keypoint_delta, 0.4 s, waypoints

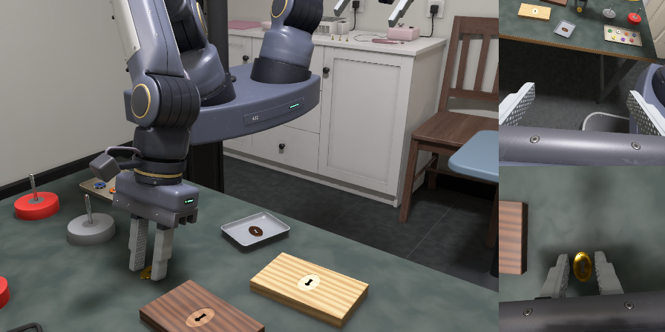R -141 393 569, -15 96 -22, -83 0 55, 30. L 232 117 1037, -53 62 -58, -78 -10 61, 110. Camera 407, 0 40 92, 100 1 0

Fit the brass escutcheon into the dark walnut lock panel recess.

R500498500493500506509500495 L500500500
